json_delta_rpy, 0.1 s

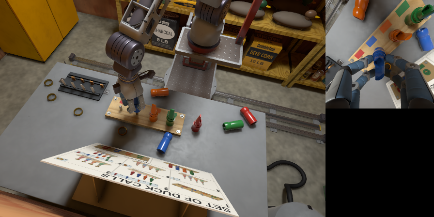R 822 -201 969, 0 0 -100, 68 73 0, 25, tips 18 -21 146, 18 20 146, -18 13 144, -18 -13 145. Camera 1188 -26 1583, -52 -8 -85, -26 96 6

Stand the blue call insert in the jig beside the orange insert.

{"arm": {"position": {"x": -0.1, "y": -0.1, "z": -5.5}, "rotation": {"roll": 0.0, "pitch": 0.0, "yaw": 1.0}, "grip": 0.08}}
